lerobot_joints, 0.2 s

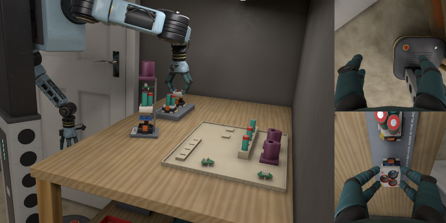R joints 75 40 -88 88 75 -81 -68, 524 -184 954, 5 -3 -100, -47 88 -5, 39, tips 19 -28 130, 19 28 131, -19 27 131, -19 -28 131. L joints -9 38 -56 78 -161 43 -41, 182 250 587, 0 0 -100, 0 -100 0, 112, tips 19 66 131, 19 -66 131, -19 -66 131, -19 66 131. Torso joints 792. Base. Camera -372 -1151 1224, 63 73 -27, 77 -64 5
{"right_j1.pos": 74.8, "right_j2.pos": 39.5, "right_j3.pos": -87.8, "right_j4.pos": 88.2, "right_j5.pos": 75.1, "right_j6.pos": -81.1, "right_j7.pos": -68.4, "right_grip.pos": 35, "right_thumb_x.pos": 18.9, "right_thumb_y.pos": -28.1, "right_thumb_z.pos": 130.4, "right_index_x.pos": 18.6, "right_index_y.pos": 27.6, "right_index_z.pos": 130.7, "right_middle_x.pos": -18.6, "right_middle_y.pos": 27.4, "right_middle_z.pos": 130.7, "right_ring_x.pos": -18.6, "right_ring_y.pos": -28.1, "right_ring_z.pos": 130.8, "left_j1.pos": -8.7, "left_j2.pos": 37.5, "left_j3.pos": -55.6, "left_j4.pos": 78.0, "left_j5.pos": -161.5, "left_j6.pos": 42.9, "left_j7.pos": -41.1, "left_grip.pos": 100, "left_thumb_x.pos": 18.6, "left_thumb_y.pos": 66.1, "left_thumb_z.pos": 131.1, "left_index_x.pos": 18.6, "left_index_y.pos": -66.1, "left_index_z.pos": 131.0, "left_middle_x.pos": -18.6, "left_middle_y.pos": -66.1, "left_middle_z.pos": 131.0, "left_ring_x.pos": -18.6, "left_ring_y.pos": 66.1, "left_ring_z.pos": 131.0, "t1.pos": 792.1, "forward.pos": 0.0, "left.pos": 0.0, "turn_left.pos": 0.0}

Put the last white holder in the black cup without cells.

{"right_j1.pos": 72.9, "right_j2.pos": 38.0, "right_j3.pos": -88.5, "right_j4.pos": 86.2, "right_j5.pos": 73.1, "right_j6.pos": -78.3, "right_j7.pos": -68.2, "right_grip.pos": 22, "right_thumb_x.pos": 18.6, "right_thumb_y.pos": -18.3, "right_thumb_z.pos": 127.8, "right_index_x.pos": 18.6, "right_index_y.pos": 12.0, "right_index_z.pos": 126.3, "right_middle_x.pos": -18.6, "right_middle_y.pos": 12.1, "right_middle_z.pos": 126.3, "right_ring_x.pos": -18.6, "right_ring_y.pos": -11.9, "right_ring_z.pos": 126.4, "left_j1.pos": -8.7, "left_j2.pos": 37.5, "left_j3.pos": -55.6, "left_j4.pos": 78.0, "left_j5.pos": -161.5, "left_j6.pos": 42.8, "left_j7.pos": -41.1, "left_grip.pos": 100, "left_thumb_x.pos": 18.6, "left_thumb_y.pos": 66.1, "left_thumb_z.pos": 131.0, "left_index_x.pos": 18.6, "left_index_y.pos": -66.1, "left_index_z.pos": 131.0, "left_middle_x.pos": -18.6, "left_middle_y.pos": -66.1, "left_middle_z.pos": 131.0, "left_ring_x.pos": -18.6, "left_ring_y.pos": 66.1, "left_ring_z.pos": 131.0, "t1.pos": 792.1, "forward.pos": 0.2, "left.pos": 0.1, "turn_left.pos": 0.0}
